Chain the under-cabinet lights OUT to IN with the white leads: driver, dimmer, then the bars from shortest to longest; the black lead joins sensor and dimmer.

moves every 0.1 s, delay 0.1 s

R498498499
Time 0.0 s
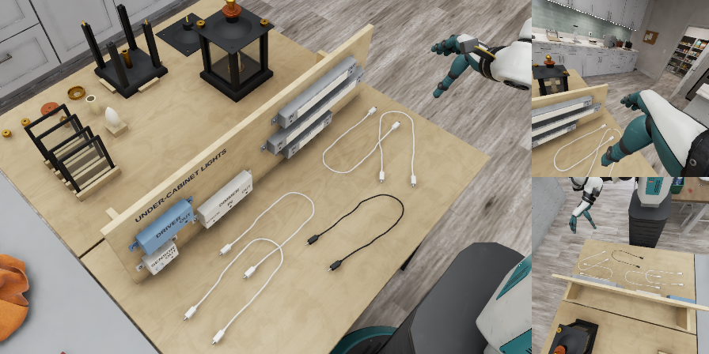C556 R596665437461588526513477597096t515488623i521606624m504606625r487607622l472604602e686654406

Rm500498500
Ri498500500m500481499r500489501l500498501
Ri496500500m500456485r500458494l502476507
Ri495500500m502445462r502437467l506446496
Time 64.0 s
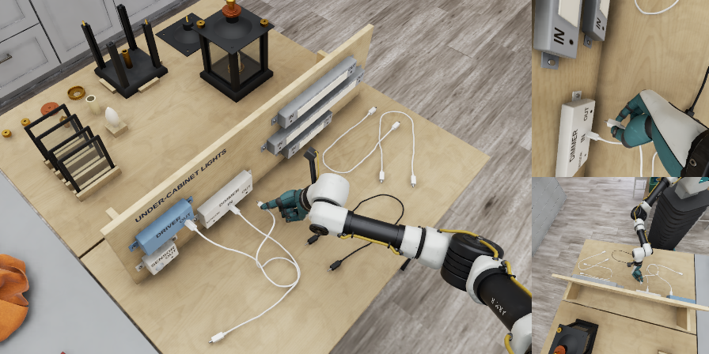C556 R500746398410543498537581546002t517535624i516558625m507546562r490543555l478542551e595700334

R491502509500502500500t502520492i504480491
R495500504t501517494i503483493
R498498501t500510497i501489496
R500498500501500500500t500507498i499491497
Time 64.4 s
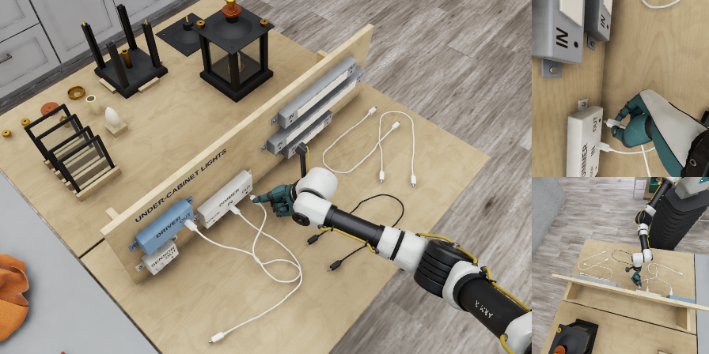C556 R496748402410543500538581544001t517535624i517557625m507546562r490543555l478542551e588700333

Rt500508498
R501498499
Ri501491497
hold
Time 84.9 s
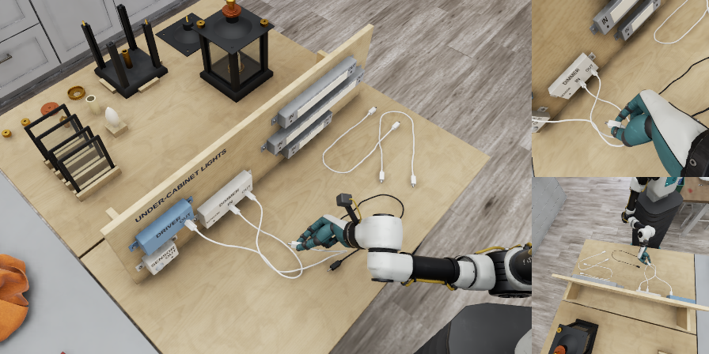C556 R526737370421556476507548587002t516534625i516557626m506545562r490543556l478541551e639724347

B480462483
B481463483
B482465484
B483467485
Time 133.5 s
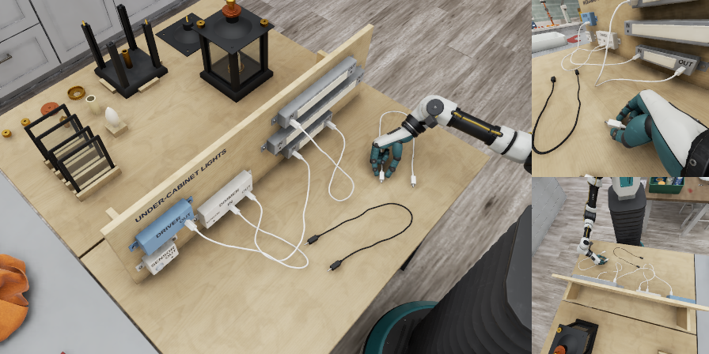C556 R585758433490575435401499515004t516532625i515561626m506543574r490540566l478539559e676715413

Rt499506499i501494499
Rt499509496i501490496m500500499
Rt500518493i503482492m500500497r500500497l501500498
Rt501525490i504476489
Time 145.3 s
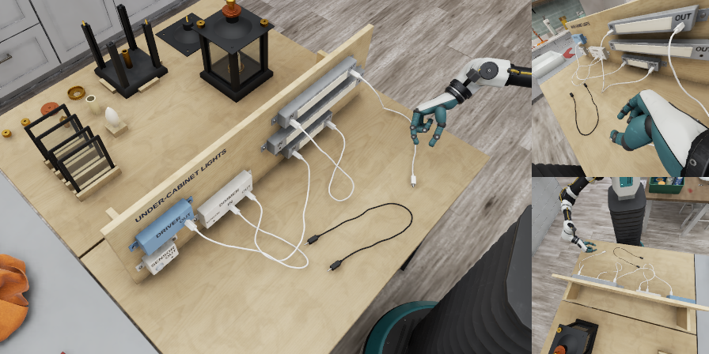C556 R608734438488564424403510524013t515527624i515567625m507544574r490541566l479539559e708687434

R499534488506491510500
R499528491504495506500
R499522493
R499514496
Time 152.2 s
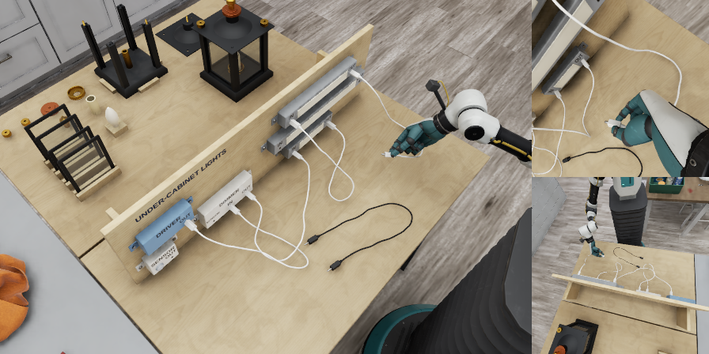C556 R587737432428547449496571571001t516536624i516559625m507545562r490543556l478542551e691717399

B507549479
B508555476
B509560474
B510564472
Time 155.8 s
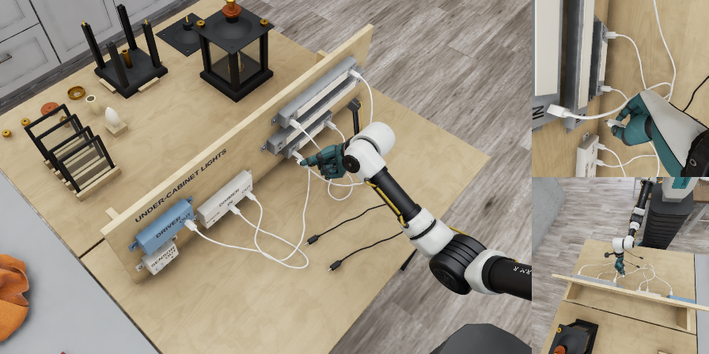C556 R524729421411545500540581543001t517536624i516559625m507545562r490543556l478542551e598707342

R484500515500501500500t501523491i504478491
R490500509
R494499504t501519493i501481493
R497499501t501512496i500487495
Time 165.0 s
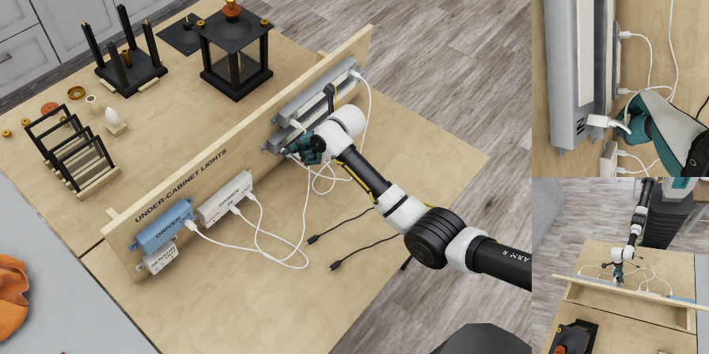C556 R515728429413549505548580536000t508540623i516560626m507545563r490543556l478542551e585694347

R489491500t511533482
R488491500i508462479
R487490500
hold
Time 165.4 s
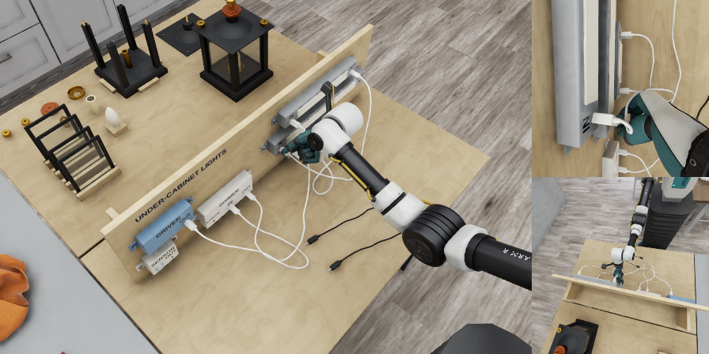C556 R514727429414550505548580536000t508543622i515564626m507545563r490543556l478542551e584692348

hold
hold
R490494499t511530484i509457478
R491495499
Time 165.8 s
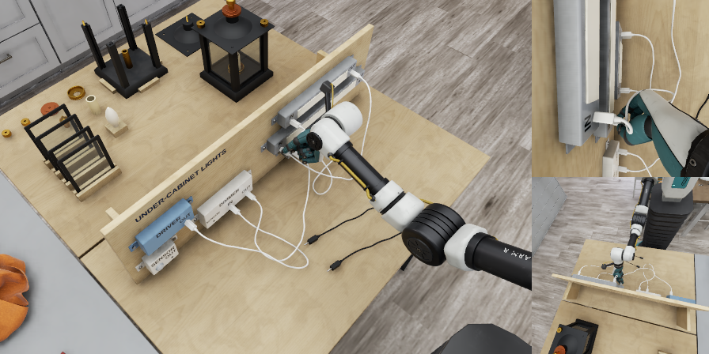C556 R514727429414550505549580536000t508544621i515565626m507545563r490543556l478542551e584692348

R491496500
hold
R490496501
R489496502
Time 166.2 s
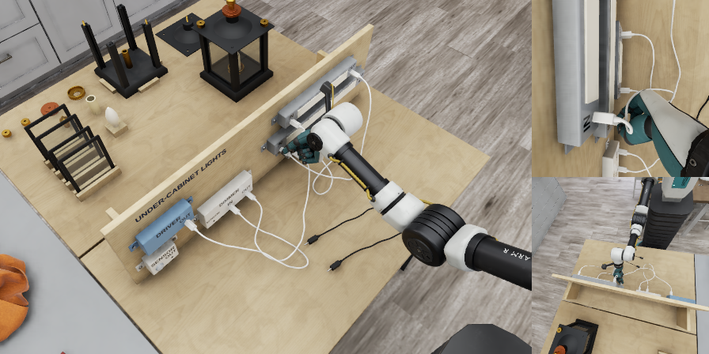C556 R514727429414550505548580536000t508544621i515565626m507545563r490543556l478542551e584692348

hold
R489495501
hold
R490495500
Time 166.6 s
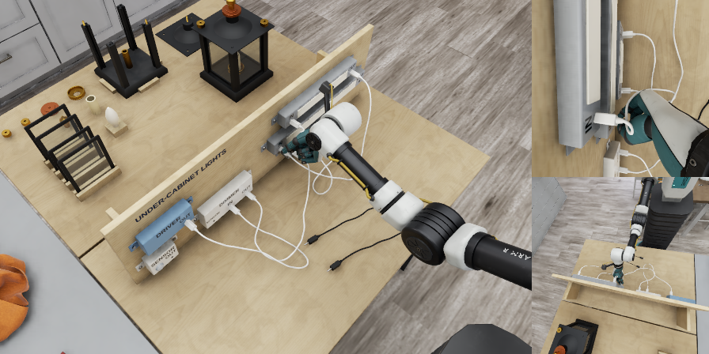C556 R513727430413550505548580536000t508545621i515565627m507545563r490543556l478542551e583692348

hold
hold
hold
R497497499
R502499498
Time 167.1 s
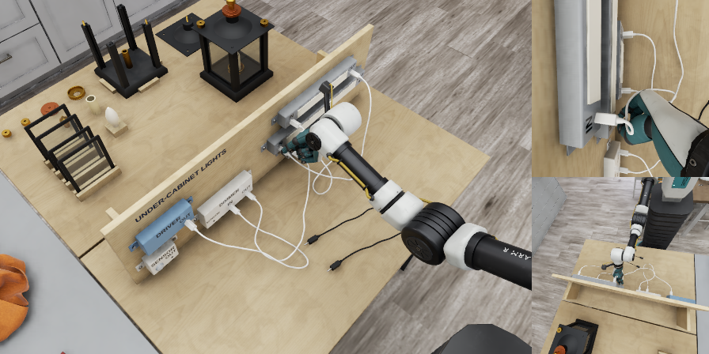C556 R513727430413550505548580536000t508545621i515565627m507545563r490543556l478542551e584692348

R502499498t509519491i506466485m499500502r500499502l500499501
Rt507499500i502485495m499500504r500499503l501499503
Rt506485503i499501499m500499506r500498508l501498507
Rt506484502i499504499m500499508r500499505l500499505
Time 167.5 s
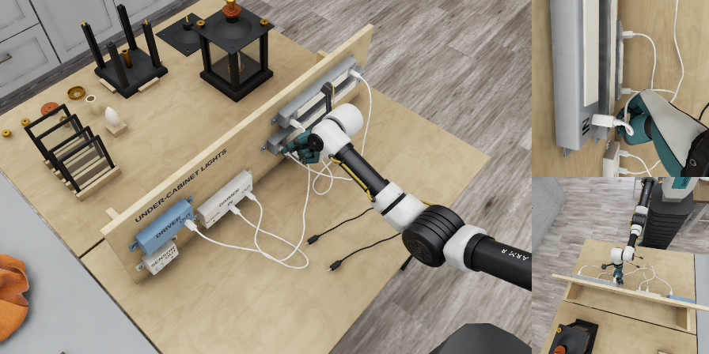C556 R514728430413549505547580537000t510540623i516562626m506545566r490541558l479541553e585694348

Rt505486501
R500497498t503490501i500504500m500499504r500500502l500500502
Ri500501500m500500502l501499502
R501497499500500500500r500500502l500500502
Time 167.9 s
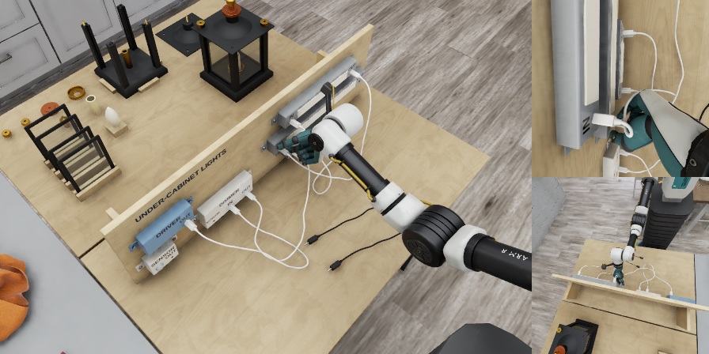C556 R513728430413548504546581537016t517524624i515567625m506543573r490540564l478540558e585694348

Rt499502500i500499500r500500502l500500501
Rt499511498i501493498m500500499r500500501
R500498498t500518496i502486496m500500497r500500497l501500497
Rt501521494i502482494r500500497
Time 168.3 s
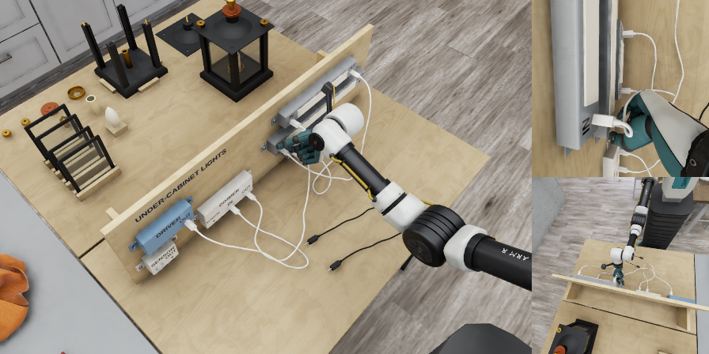C556 R514728430413548504546581537010t516529624i516564625m506544573r490540566l478539559e585694348

Rt501513496i502486496m500500497r500500497
Rt500503499i501492498m500500497r500500497l501501498
R503496496t500494502i500500501m500500497l501501498
R511495491t499492502i499502501m500500497r500500497l500500498
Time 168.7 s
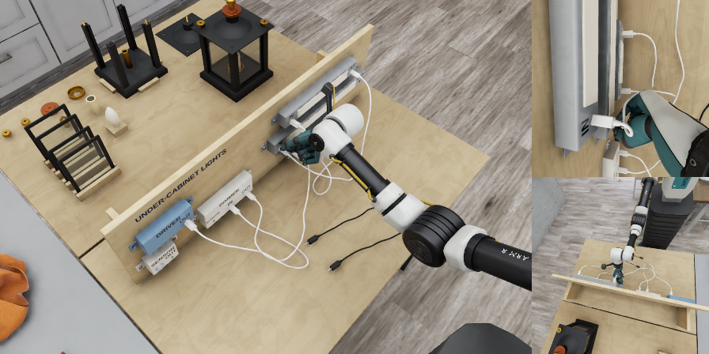C556 R514728430413548505546580537000t516538622i516562624m507544569r490540561l479540556e586694348

R521493483500499500500t499494502m500500499r500501500l499500500
R531493475501498500500i500499500m500500502r500500502l500500502
R537493469503495500500t500496501i500503500m500500506r500500506l500499505
R539494466506492500500i500503500
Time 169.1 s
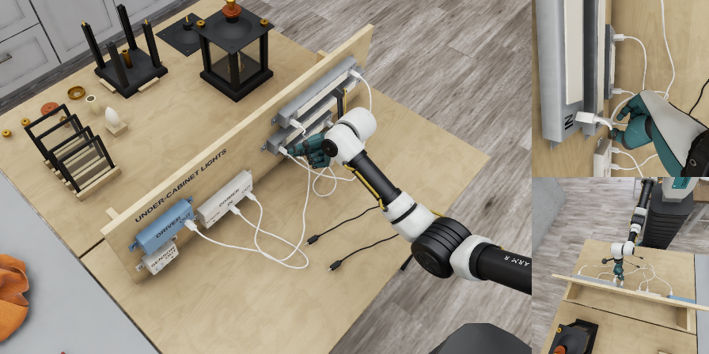C556 R523725422412548504546580539008t515531624i515564625m507544569r490541562l479540556e597706342

R538495464508489501500m500499504r500500502
R537496464510487501500m499500502r500500501
R535497463511486501500t500499500
R532498463512485501500
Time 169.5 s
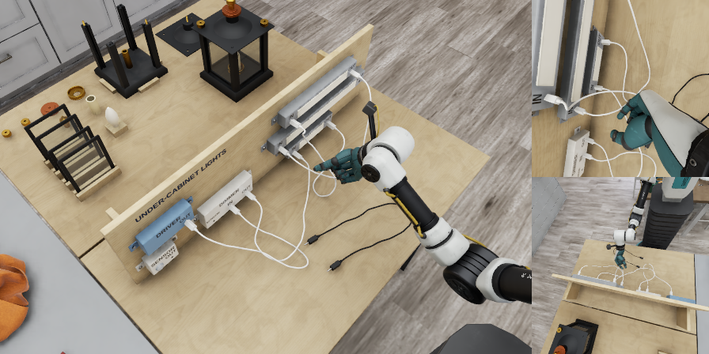C556 R540724408412547496537574556012t515528625i515567625m506543574r490540565l478539559e618718334

R529499464513483501500
R525501466514481501500
R521503468515480501500
R515505470517478501500
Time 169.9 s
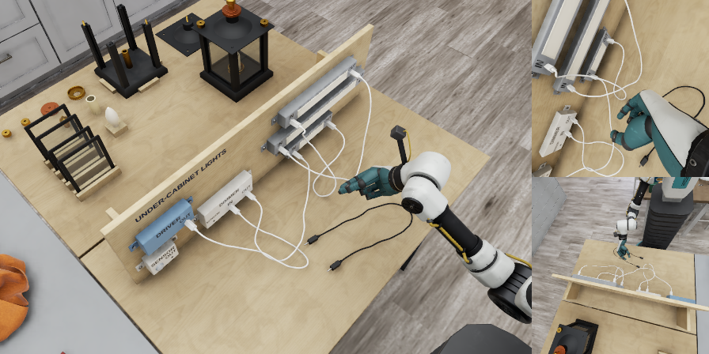C556 R552724393414548484520561577013t515527625i515567625m506543574r490540566l478539559e642720327

R508508474518477501500
R500511479519476501500
R493514485519475501500
R486517491519476501500
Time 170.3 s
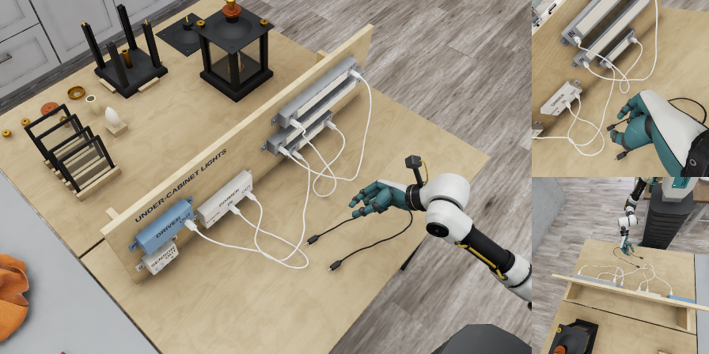C556 R555728382421553469490538592013t515527625i515567625m506543574r490540566l478539559e653719322

R480520496519477502500
R475522501518477502500
R473523504517479501500
R474522506514483501500
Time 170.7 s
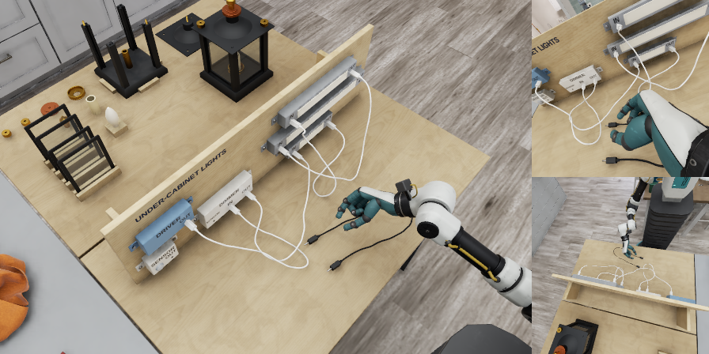C556 R546738381432561459458513590013t515527625i515567625m506543574r490540566l478539559e644722321

R478520505511487500500
R484517503508492500500
R489514501505496500500
R494509500
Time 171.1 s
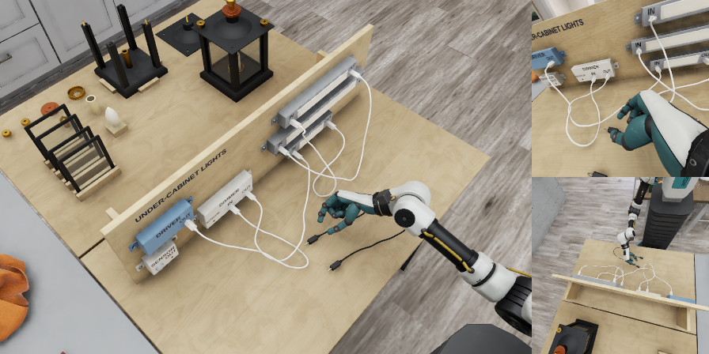C556 R538747383439567457443501582013t515527625i515567625m506543574r490540566l478539559e634723322

R497505499
R499502499500500500500
R499500499
hold
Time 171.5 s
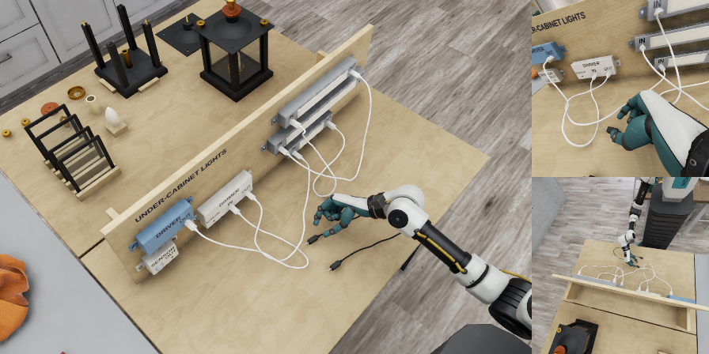C556 R537749383439567457443500582013t515527625i515567625m506543574r490540566l478539559e633723322

hold
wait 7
R497504499502500498500
R495509497503501495500
R493512495504501493500
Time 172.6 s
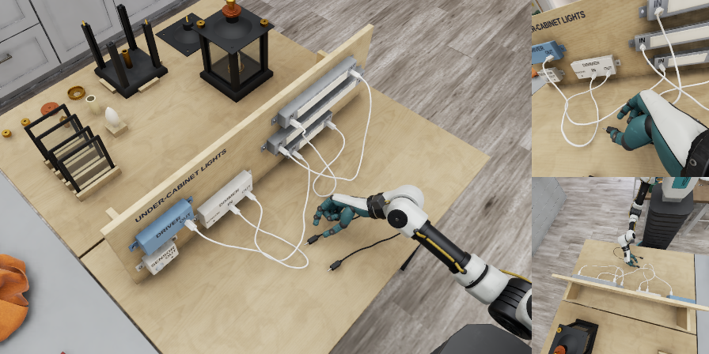C556 R537751383440569459443500582013t515527625i515567625m506543574r490540566l478539559e631724320

R493512495505501493500
R494512495
R496511496502500498500
R497508497
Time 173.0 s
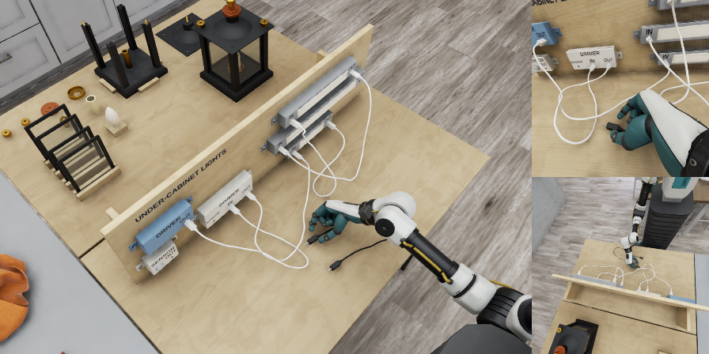C556 R534757381445575463444500583013t515527625i515567625m506543574r490540566l478539559e625725316

R498504498
hold
hold
Rt499505500i500495500
hold
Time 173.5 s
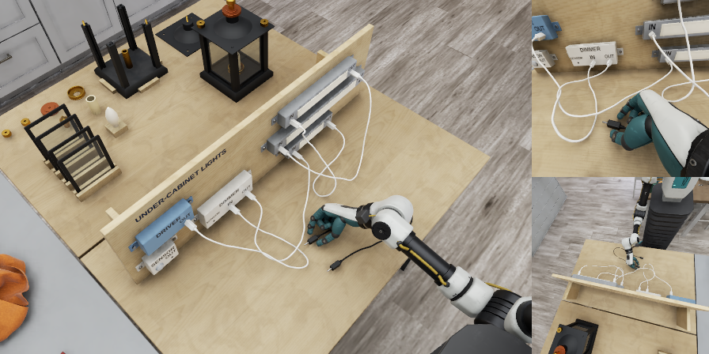C556 R534758381446576463444500583012t516528625i515567625m506543574r490540566l478539559e625725316

Rt499506500i500495500
Rt499506500i500495500
Rt499506500i500495500
Rt498506499i500495500
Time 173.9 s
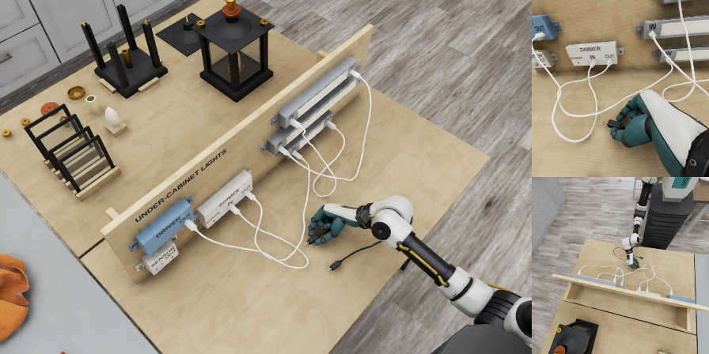C556 R534758381446576463444500583004t517533625i516560626m506543574r490540566l478539559e624725316

Rt498503499i500498499
Rt500511496i502490496m500500499r500500499l501500499
Rt500519493i503482493m501500497r500500497l501500497
Rt501524490i504478490
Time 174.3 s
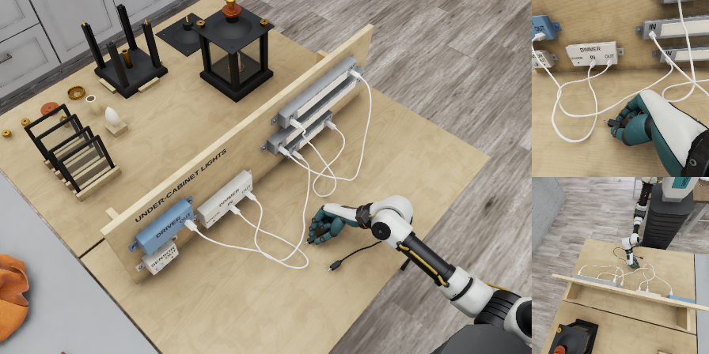C556 R534759381446576463444500583001t517535625i516558625m506544574r490540565l479539559e624725316

Rm500500497r500500497l501500497
Rm500500497r500500497l501500497
Rt500515495i500484494m500500497
Rt500510497i499490496m500500497r500500497l500500498
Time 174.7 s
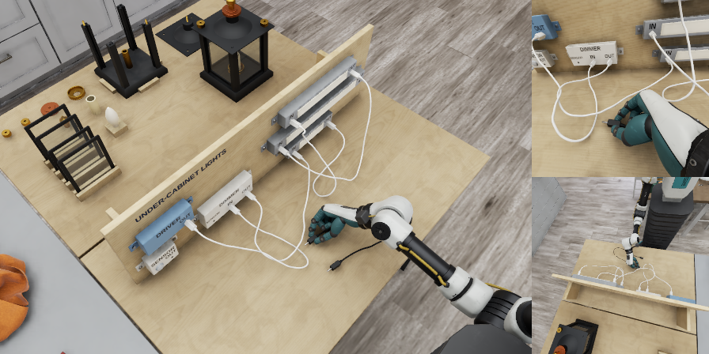C556 R534759381446575463444500583000t517536624i519558625m506544570r491540561l480539555e625725316

Rm500500497r499500497l500500498
Rt500512496i502487496m500500497l500501498
R500495499i502487496m500500497r500501498
R502485500t500511496i502488496m500500497l500501499
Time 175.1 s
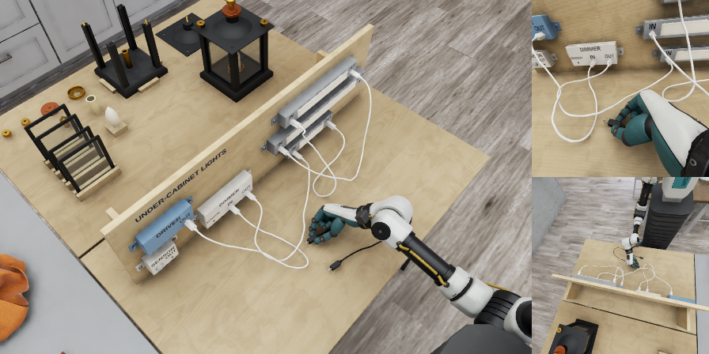C556 R534759381446575463444500583000t516536624i516559626m507544566r490540558l479540552e625725316

R504473502498503500500t501510497i502489496r500501499l500501499
R508464503493507500500m500501498r499501499
R511462502489511500500l500501499
R513464501485517501500
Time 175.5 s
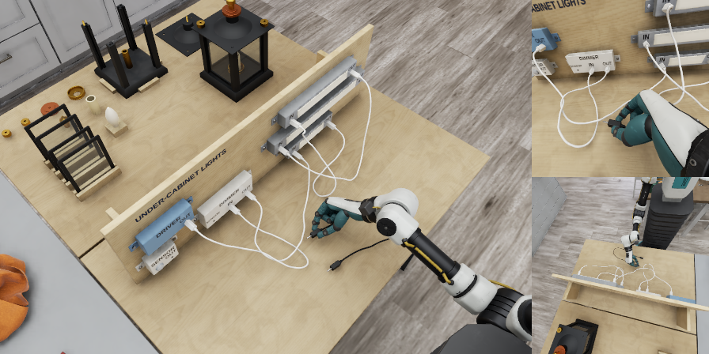C556 R536747382443573462450505586001t516535624i516558625m507545563r490541557l479541551e628724318

R512470500484520501500t501512496r500502499
R511477500485520501500t502515495i502487495l500501500
R509483500487518502500t502513496i502488496
R506488499491514502500t501511497i501490497
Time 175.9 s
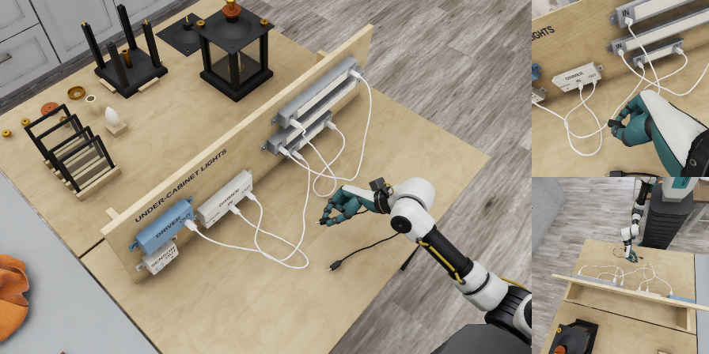C556 R541736383432564465475525594001t516535624i516558625m507545563r490543556l478542551e631724317

R503492499494508501500
R501496499497504500500t501510497
Ri502489496
hold
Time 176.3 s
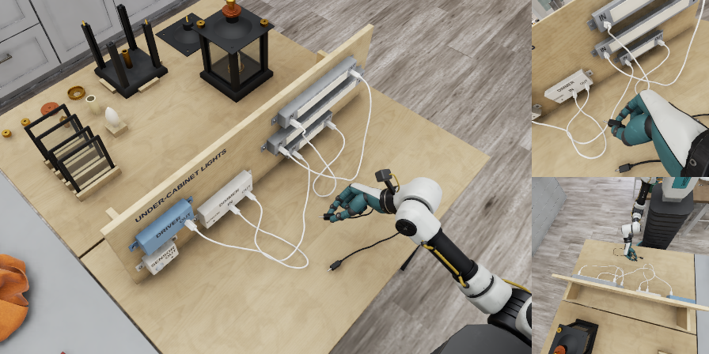C556 R543733383427560468485531594001t516536624i516559626m507545563r490543556l478542551e632725317

hold
B500503500
B500511500
B501524500
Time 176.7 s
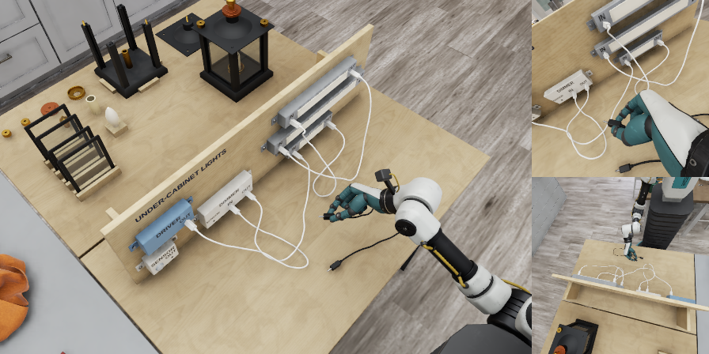C556 R542733382427560468485531594001t516535624i516558625m507545563r490543556l478542551e630725315

B501537499
B501547499
B502555499
B502557500
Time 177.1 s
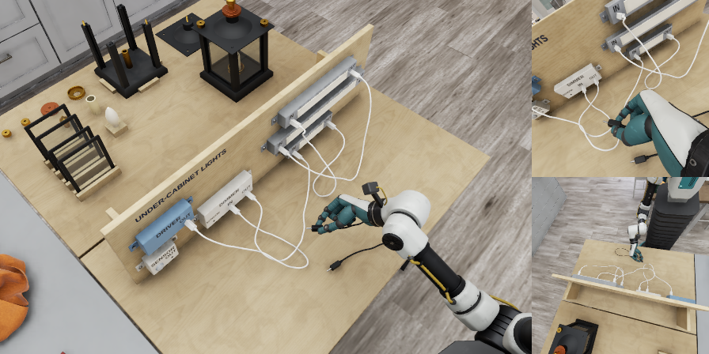C556 R530733370427561468485531594001t516535624i516558625m507545563r490543556l478542551e616725300

B502557499
B501553499
B501546499
B501536500
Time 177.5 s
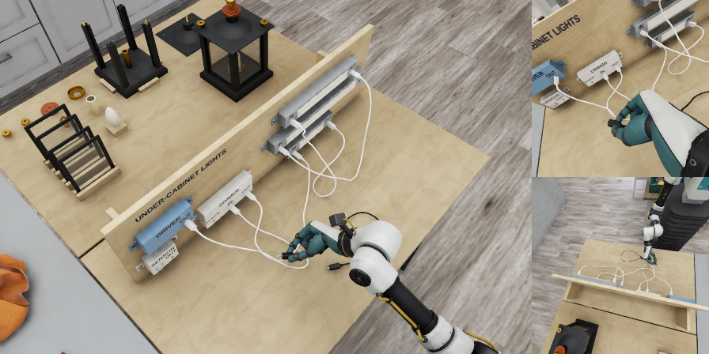C556 R513733352427561468485531594001t516535624i516558625m507545563r490543556l478542551e601724285

B501525500
B500511500
hold
hold
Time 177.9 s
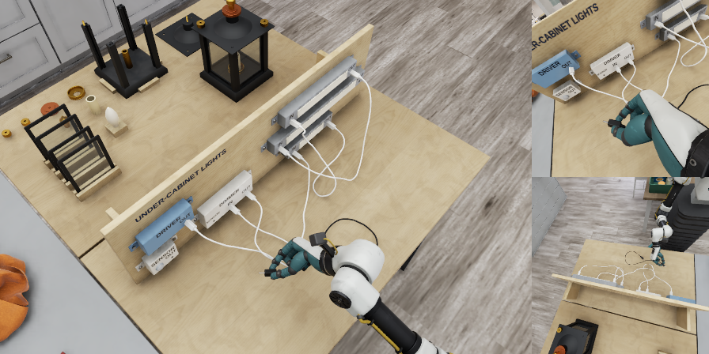C556 R506733346427561469485531594001t516535624i516558625m507545563r490543556l478542551e597724280

hold
hold
hold
hold
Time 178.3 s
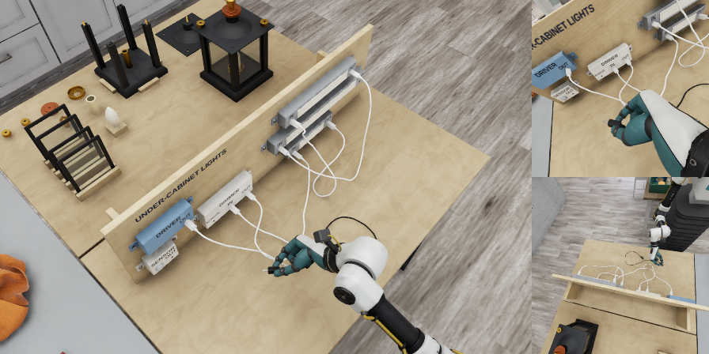C556 R508733347427560468485531594001t516535624i516558625m507545563r490543556l478542551e596725280

hold
hold
R500499500
hold
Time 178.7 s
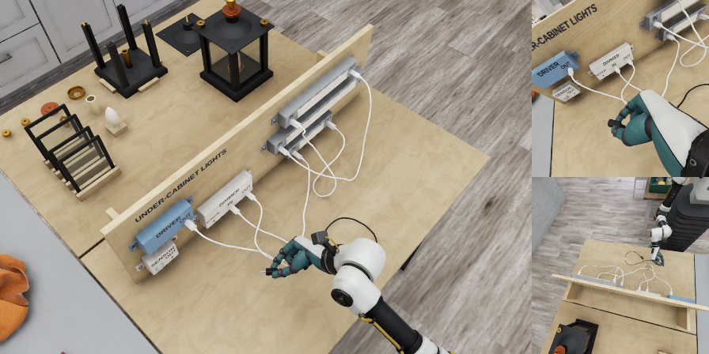C556 R508733347427561468485531594001t516535624i516558625m507545563r490543556l478542551e596725280

hold
R494496506499501500500
R489493515497503500500
R485493524494508501500
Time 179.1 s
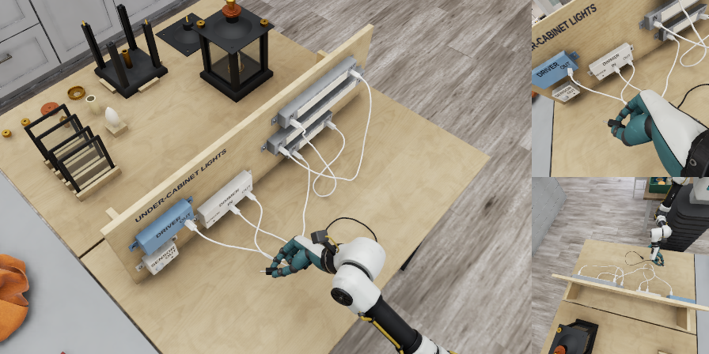C556 R506732348426560468486532594001t516535624i516558625m507545563r490543556l478542551e593724283

R483494528491513501500t502510497
R481496528488517501500
R481497526485519501500t502511496i501488496
R481500523484521502500t502510497i502489497
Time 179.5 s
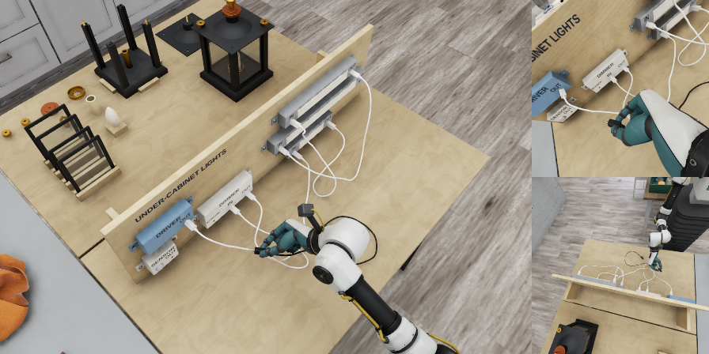C556 R499731360420555475504546589001t517535625i516558625m507545563r490543556l478542551e581721290

R482502521484522502500t502513496i502487496
R482506518483523501500t501511497i502488496
R481508517483523501500t501510497i502489496
R480512515483522502500t501511497i502488496
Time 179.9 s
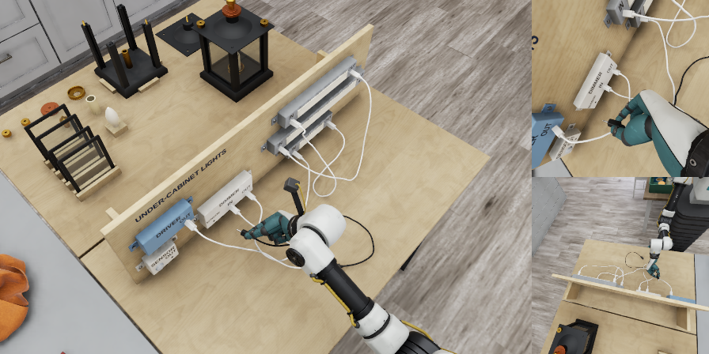C556 R491733370413548489528567569001t518535625i516558626m507545563r490543556l478542551e568716293

R479515513484521502500t501514496i502486495
R479519511487517501500t501516494i502484493
R480521509491512501500t499520493i503481493
R483520505496506501500t500522491i504479491
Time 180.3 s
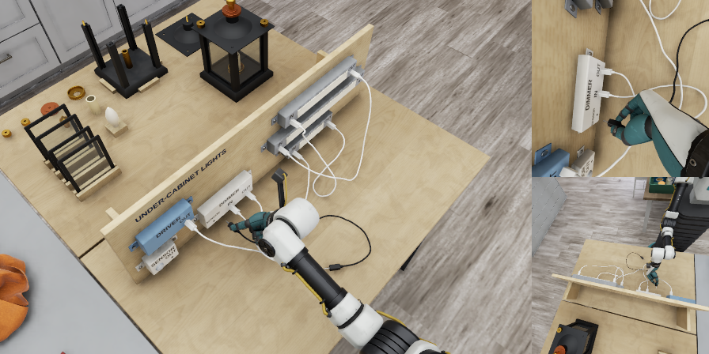C556 R481740377411545503542580544001t517536625i516558625m507545563r490543556l478542551e557710297

R487516503499502500500t500524490i504477490
R492510502
R496505500t502519493i503480492
R498501499t502512496i499486495
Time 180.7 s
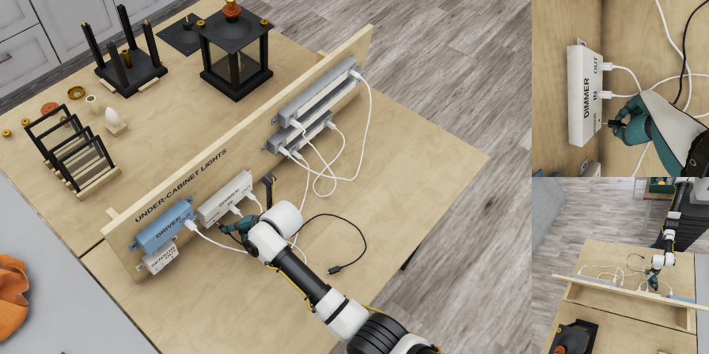C556 R477747379411545505543581540000t513537624i519559626m507545563r490543556l478542551e554707298

Rt503510497i498488496
R500498499
hold
hold
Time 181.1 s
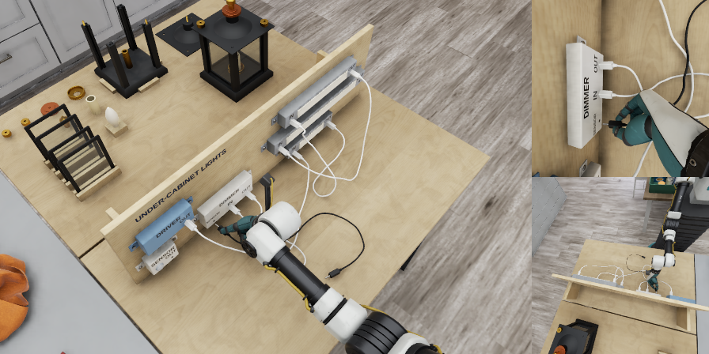C556 R476748379411545505543581541001t514536624i516559626m507545563r490543556l478542551e554707298

hold
hold
hold
hold
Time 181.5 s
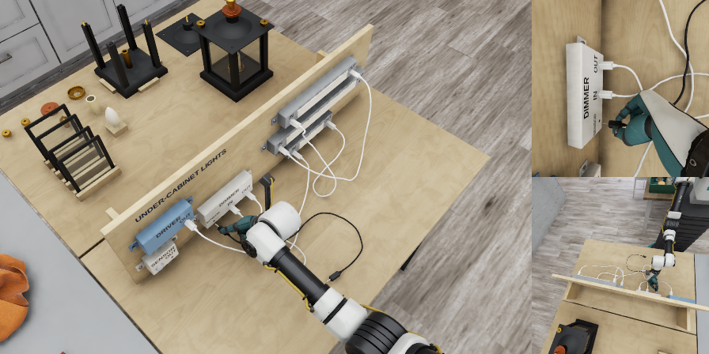C556 R476748379411545505543581541001t514536624i516559626m507545563r490543556l478542551e554707298

hold
R501498498
hold
hold
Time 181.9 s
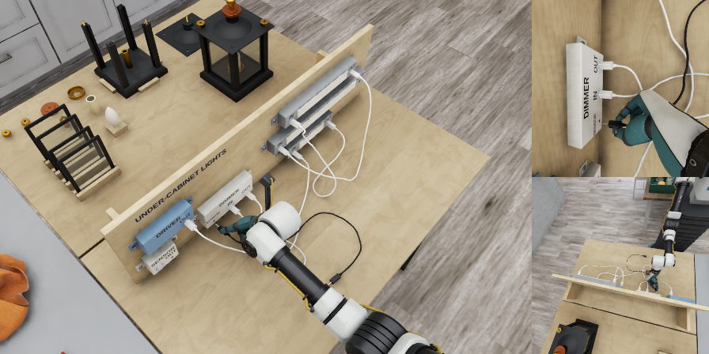C556 R476748379411545505543581541001t514536624i516559626m507545563r490543556l478542551e554707298

hold
hold
hold
hold
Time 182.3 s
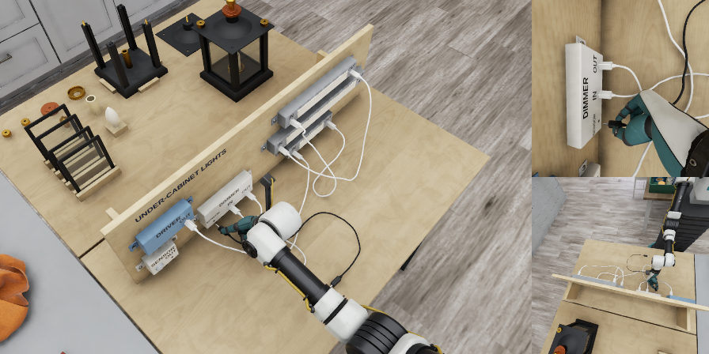C556 R476748379411545505543581540001t514536624i516559626m507545563r490543556l478542551e554707298

hold
hold
hold
R499497500498503498500
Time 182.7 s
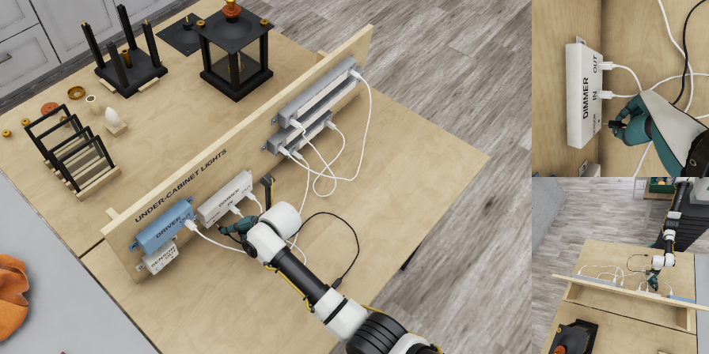C556 R476748379411545505543581541001t514536624i516559626m507545563r490543556l478542551e554707298

R498497501496505496500
R496496501496506495500
R497496502496505495500
R496497502497503497500
